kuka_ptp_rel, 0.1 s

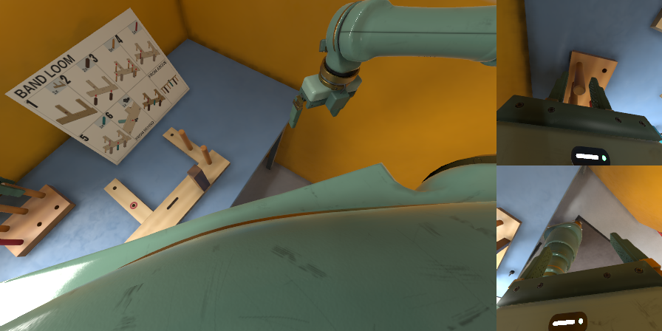R joints 83 68 -90 131 112 -102 94, 350 -258 231, -2 0 -100, 1 -100 0, 110. L joints 32 56 -19 68 92 -109 -24, 445 581 111, 0 1 -100, -77 -64 0, 40. Torso joints 412. Base. Camera 111 4 628, 37 -13 -92, -30 -95 2

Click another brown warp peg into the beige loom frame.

L: PTP_REL {A1 0.05, A2 -0.03, A3 -0.04, A4 0.08, A5 0.02, A6 -0.10, A7 0.15}
L: GRIP(35.2)
